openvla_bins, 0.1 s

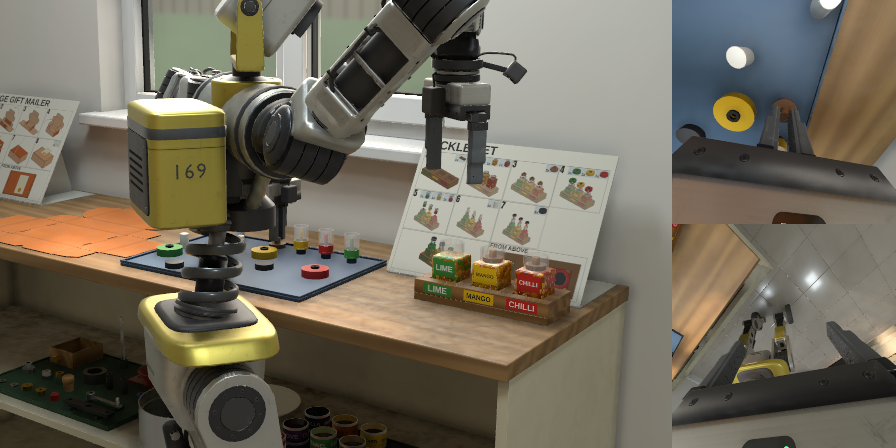R 164 -79 1441, -1 97 23, 37 21 -90, 110. L -129 23 2270, -1 97 23, 61 -17 78, 13. Base. Camera 1427, 1 -97 -23

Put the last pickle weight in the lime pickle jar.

128 128 128 128 128 128 255 129 114 124 128 128 128 20 128 128 128
